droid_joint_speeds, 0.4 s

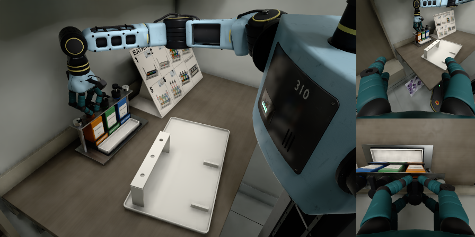R joints 69 47 -68 72 76 -92 -37, 557 -328 1024, -2 2 -100, 52 86 1, 8, tips 19 -13 130, 19 11 130, -19 8 129, -19 -9 130. L joints -28 33 51 130 -63 91 -150, 326 283 1178, 37 -85 -37, -93 -37 -8, 112, tips 19 66 131, 19 -66 131, -19 -66 131, -19 66 131. Torso joints 822. Base. Camera 337 321 1506, -9 -77 -63, -100 7 5

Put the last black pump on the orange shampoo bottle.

[-0.01, -0.01, 0.00, -0.02, -0.01, 0.01, -0.01, 1.00, 0.000, 0.000, 0.000, 0.000, 0.000, 0.000, 0.000, 0.000, 0.000, 0.000, 0.000, 0.000, 0.00, 0.00, -0.01, 0.00, 0.00, 0.00, 0.00, 0.00, 0.000, 0.000, 0.000, 0.000, 0.000, 0.000, 0.000, 0.000, 0.000, 0.000, 0.000, 0.000, 0.000, 0.000, 0.000, 0.000]
